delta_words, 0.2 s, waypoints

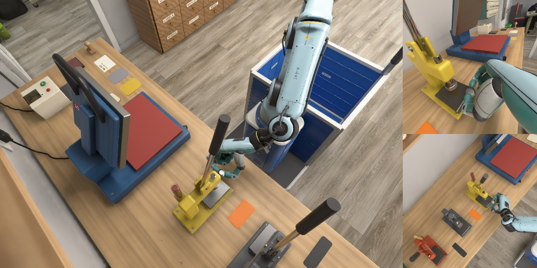R 8 782 263, -33 74 -58, -87 0 50, 11, tips 21 35 128, 21 74 130, 7 52 81, -12 49 72, -25 48 65. Camera 1691, -6 88 47, 100 7 0

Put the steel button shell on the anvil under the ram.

R left 14 down 8 near 24 tipaway 0 close 2t500501499i500497499m500500500r500500500l500500500
